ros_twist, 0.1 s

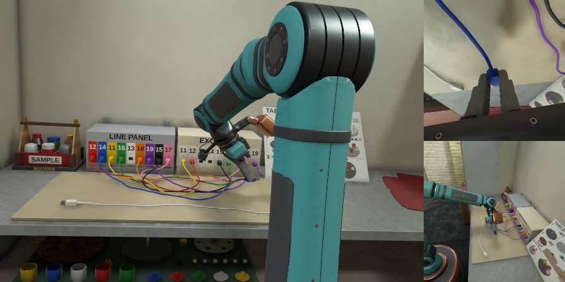R 628 -139 79, 2 -57 -82, 100 5 -1, 14. Camera -344 260 381, 94 -27 -19, -26 -96 6

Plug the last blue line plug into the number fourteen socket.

twist: {linear: {x: 0.117, y: 0.046, z: 0.029}, angular: {x: -0.01, y: 0.01, z: 0.70}}
gripper: {position: 0.000}
